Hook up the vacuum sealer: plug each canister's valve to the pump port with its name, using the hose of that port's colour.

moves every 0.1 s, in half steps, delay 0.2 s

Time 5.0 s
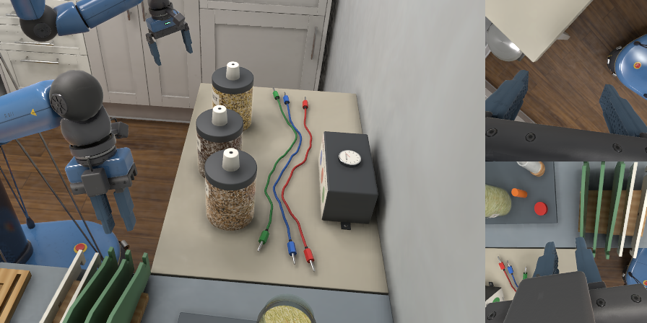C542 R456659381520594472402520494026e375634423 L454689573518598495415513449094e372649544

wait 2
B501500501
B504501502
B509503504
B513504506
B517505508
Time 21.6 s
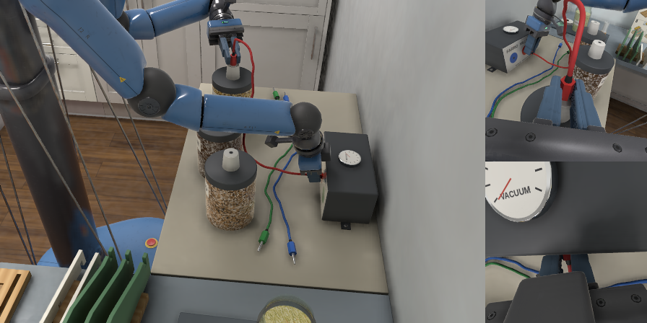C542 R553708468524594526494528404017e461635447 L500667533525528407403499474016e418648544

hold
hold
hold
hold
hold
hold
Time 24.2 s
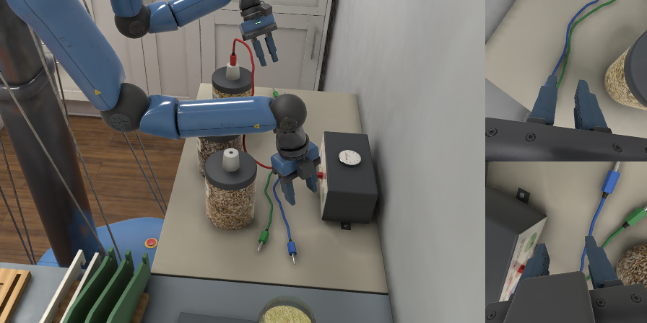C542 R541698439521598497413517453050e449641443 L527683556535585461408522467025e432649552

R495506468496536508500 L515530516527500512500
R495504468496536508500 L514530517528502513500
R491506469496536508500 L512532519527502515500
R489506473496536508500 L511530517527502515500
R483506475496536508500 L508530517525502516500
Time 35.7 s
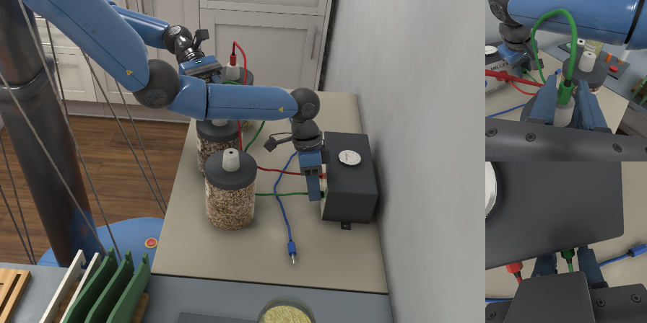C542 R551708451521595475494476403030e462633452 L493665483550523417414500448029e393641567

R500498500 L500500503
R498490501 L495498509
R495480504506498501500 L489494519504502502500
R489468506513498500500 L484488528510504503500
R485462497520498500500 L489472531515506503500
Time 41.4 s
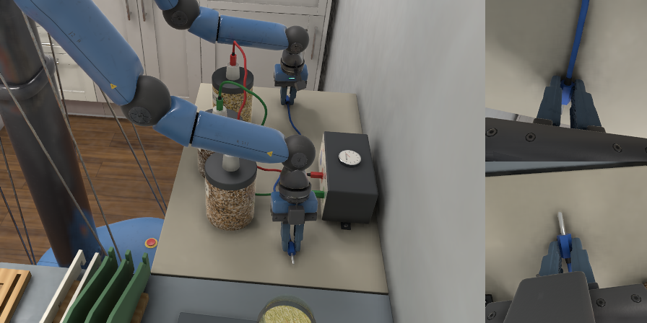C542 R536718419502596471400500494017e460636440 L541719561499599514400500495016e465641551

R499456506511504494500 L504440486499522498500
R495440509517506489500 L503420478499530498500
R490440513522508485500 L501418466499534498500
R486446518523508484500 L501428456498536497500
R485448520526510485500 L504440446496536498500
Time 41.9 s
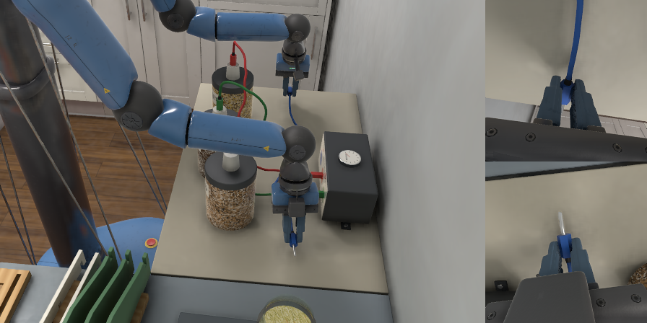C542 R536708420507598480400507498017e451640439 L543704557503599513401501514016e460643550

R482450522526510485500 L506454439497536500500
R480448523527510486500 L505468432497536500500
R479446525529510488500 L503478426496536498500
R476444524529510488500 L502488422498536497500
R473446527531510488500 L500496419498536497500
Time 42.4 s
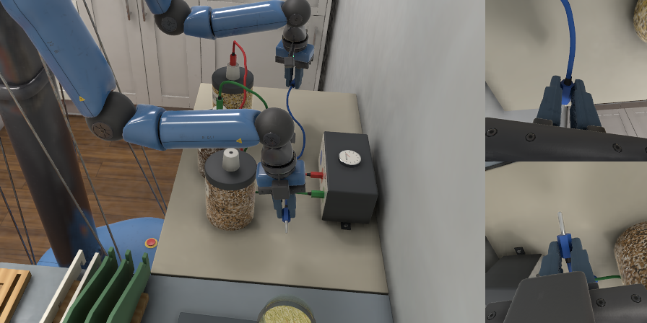C542 R531693426521598503403520511017e439645438 L543691541509599508412504547016e459643546

R471446525533512490500 L498506417496536498500
R471444525533512490500 L498512417496536498500
R473444527534510488500 L498518420496534498500
R471446525534510488500 L498524423496534498500
R472448522534510491500 L496526427498534497500
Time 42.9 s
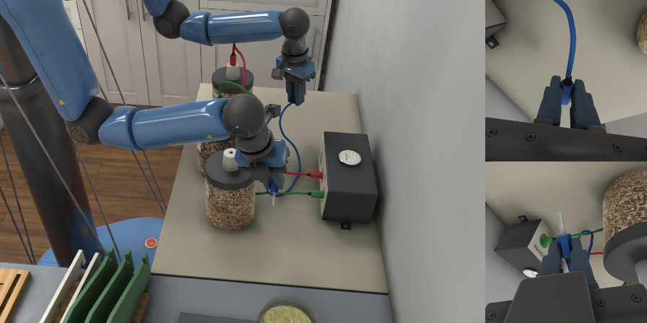C542 R523677433533590528407525528017e429647438 L543692518513599502433507574016e460642540

R470450524534508491500 L496526430498532497500
R470452521537508492500 L496528434497532500500
R471454518537506492500 L497528438497532500500
R471458518535506493500 L497526444496530498500
R470464516536506494500 L497524451498528497500
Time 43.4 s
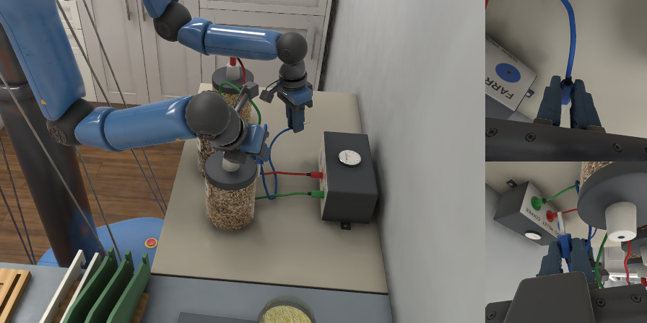C542 R514662440545571554413521545017e420648440 L542701497514599495463510592016e462640534

R470468514536504494500 L498522456498530497500
R471472512536504494500 L497520461496530498500
R472480509535504496500 L500518467497528500500
R475488507535502496500 L503514475499528498500
R484498505529500495500 L504508482499524498500
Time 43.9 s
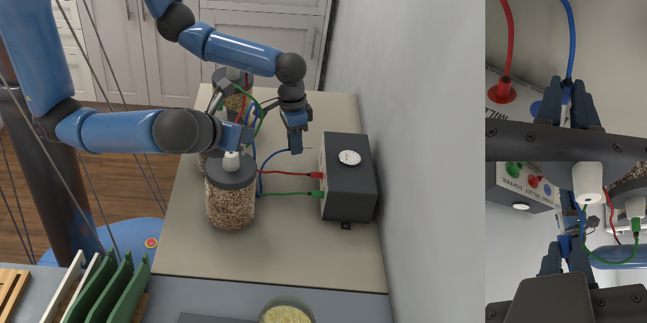C542 R506654443552547572417508555017e412649444 L542707485513598489490512599016e464638530

R492506503525500496500 L503504488499518498500
R497508502517502499500 L502502493499514498500
R497506502510502500500 L500502497497508500500
R498502501504500499500
L498498501500502500500
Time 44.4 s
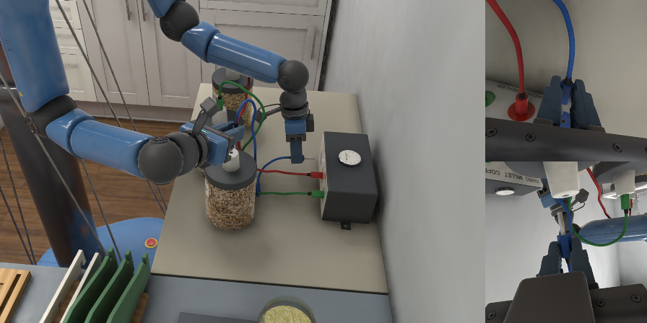C542 R504654444553531579417499556017e409649446 L543708482513598486506513599016e466637529

hold
L500500500
hold
R498500501 L501498502
R494504505 L505498506
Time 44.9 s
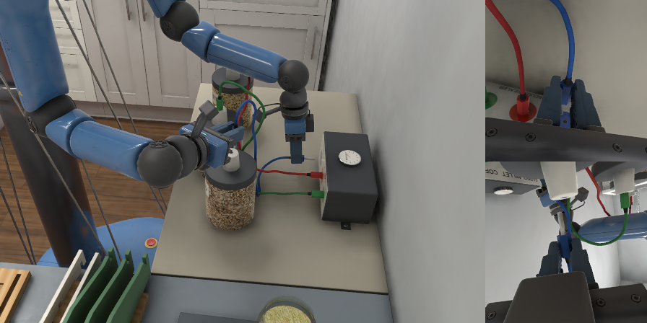C542 R504655444553530579417499556017e409649446 L543708482513598485507514599016e466637529

R489510506499500498500 L509500511
R489514506 L511500511
R491514505502498499500 L515498509
R497514502 L517498505
R500516500500500500500 L516500500
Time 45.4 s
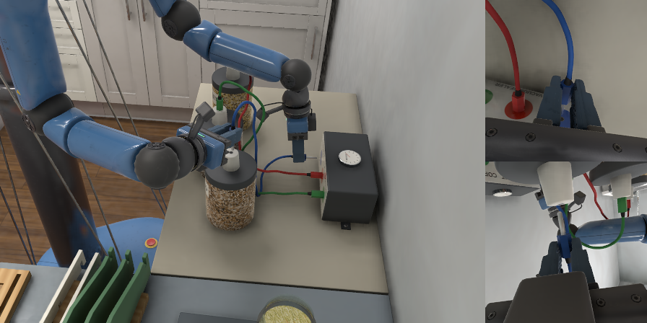C542 R501657445553529580417500556017e407649447 L545708484513598485507514599016e468636529

R500514500 L513500497
R500514500 L512500499
hold
hold
hold
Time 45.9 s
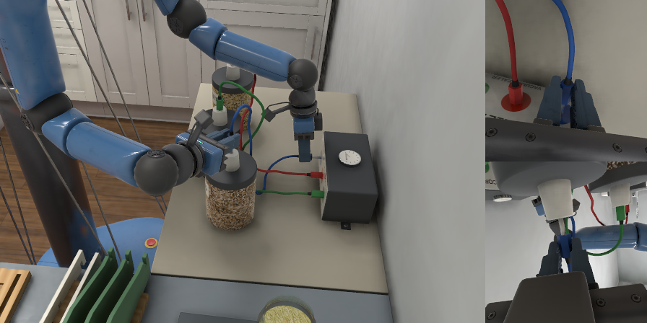C542 R501661445553529580417500556017e407649447 L548709484512598485507514599016e471634528

hold
R501506502 L507498499
R501514502 L516498500
R504520502498500501500 L523498500500500497500
R507524502497500502500 L529498498
R507526502 L532498498499498496500
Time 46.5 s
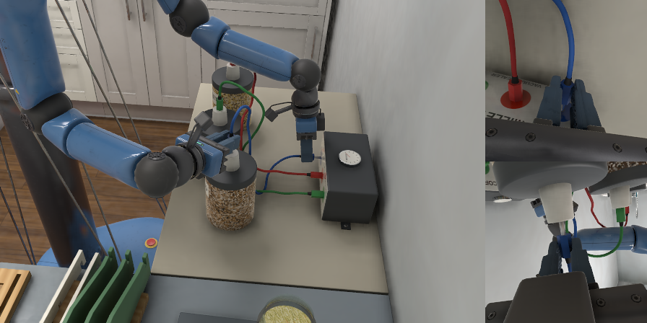C542 R501662445553529580417500556017e407649447 L550709484512598486507514599016e474633527

R510530503497500502500 L534498498
R510536503 L542498498499500493500
R512536503497500505500 L543498497
R512532503 L539498497
R514536504 L536498497
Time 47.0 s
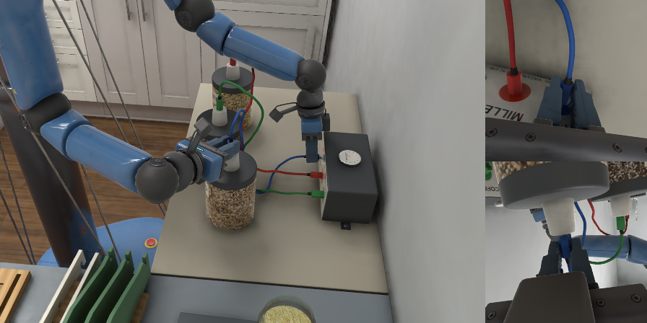C542 R501665445553529580417501555017e408649447 L554709484513598486507513599016e479628525

hold
hold
hold
hold
R510522503 L524498499
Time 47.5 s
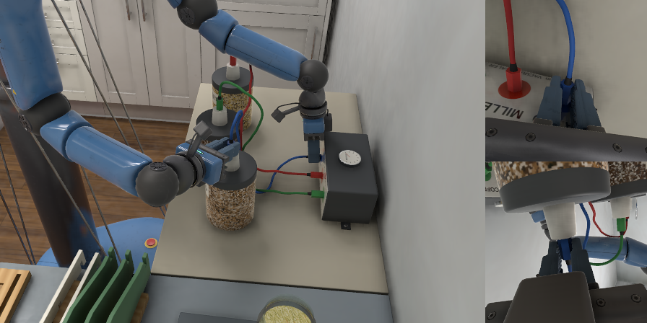C542 R501666445553528580417501555017e408649446 L554709484513598486507513599016e480628525

R506512501495500507500 L514498499499498498500
R503504500498500504500 L504498499
R500498500 L498498501500500500500
R500498500498502501500 L498498501
hold
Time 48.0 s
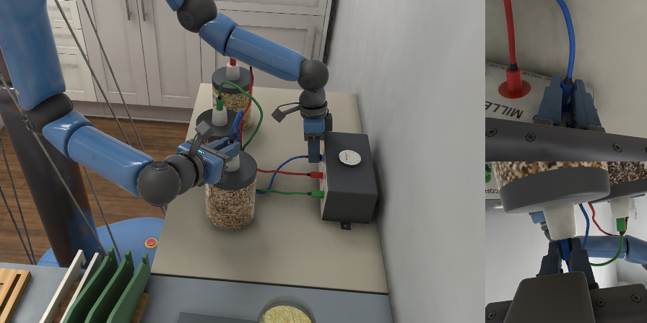C542 R502666445553529580416500555017e407649447 L554709484512598485507514599016e477630526

hold
hold
R500498500500500500513 L497500500500498500513
hold
L497500500500500500500
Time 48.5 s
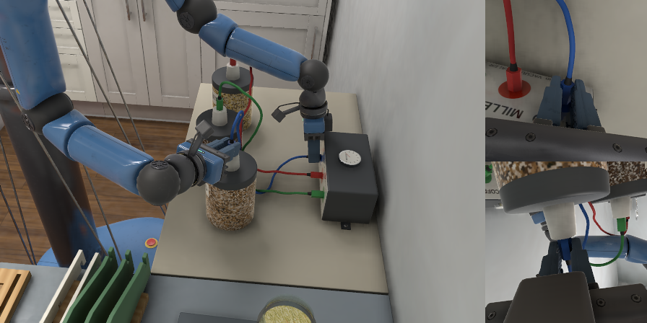C542 R502666445553529580417500555017e407649447 L554709484512598485507514599016e477630526

hold
hold
hold
L498498501
R498500497498500501500 L500492503
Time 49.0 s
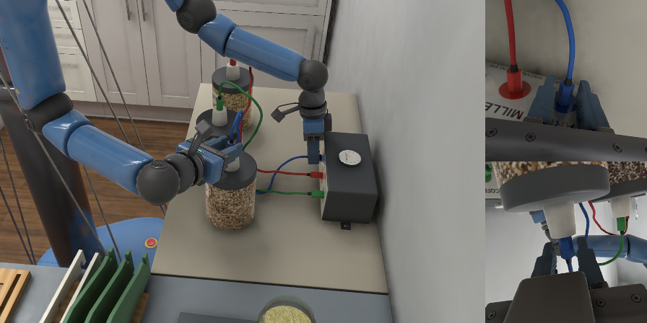C542 R501666445553529580417500555030e407649447 L553709484512598486506514599029e477630526

R495498494 L499484506500500497500
R491496489497500502500 L496472508501500494500
R486494483495500504500 L492458509499500493500
R483492472494500505500 L487438513498500491500
R483488462491500505500 L482422516499500488500
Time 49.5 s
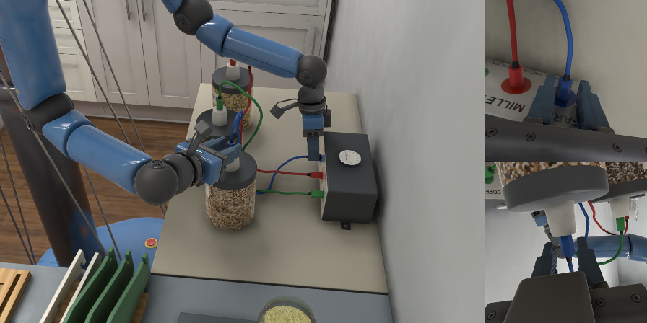C542 R500665443553531579417500555030e407649447 L553704485515598486507513599029e472634528

R485488456489500506500 L478408517500500487500
R490488455489500509500 L472402517500500487500
R496488460491500507500 L471400515500500490500
R501492469492500506500 L470404514500500490500
R504494479492500503500 L471416512499500493500
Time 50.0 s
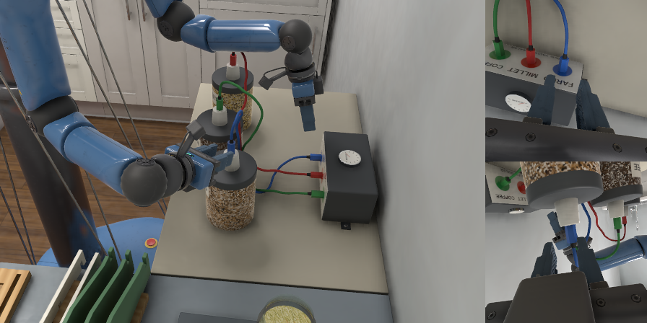C542 R496662432551541576417500556030e412649444 L547680490526595485508514599029e461641533

R504496489 L475434510501500494500
R502498496498500501500 L484454505499500496500
L490474503
L496488501500500500500
hold
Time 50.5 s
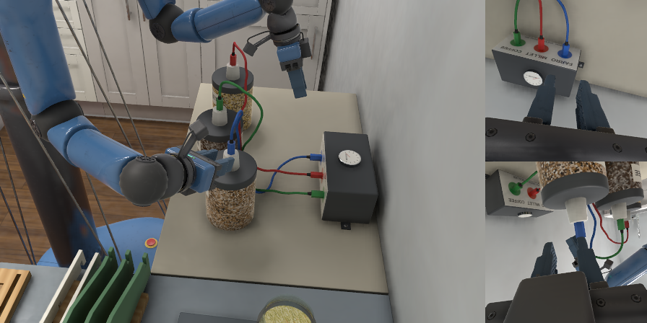C542 R497661428550546574417500556030e414649442 L541662492532593484509514599029e458642534

hold
R500500500
hold
hold
hold
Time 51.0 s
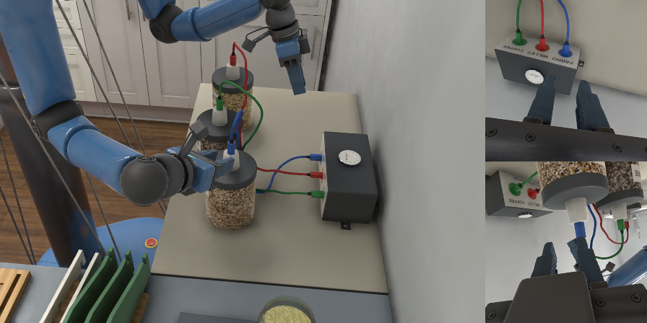C542 R497661428550546574417500556030e414649442 L540661492532593484509514599029e458642534

hold
hold
hold
hold
hold
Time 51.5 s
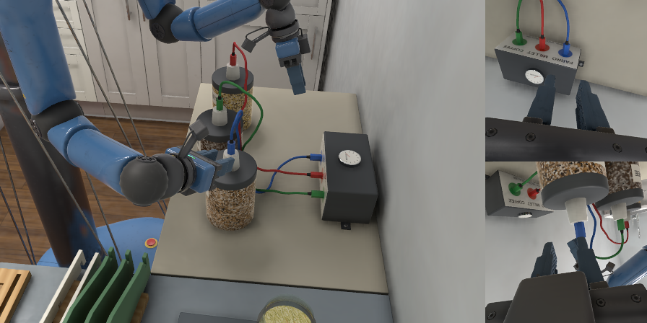C542 R497661428550546574417500556030e414649442 L540661492532593484509514599029e458642534

done
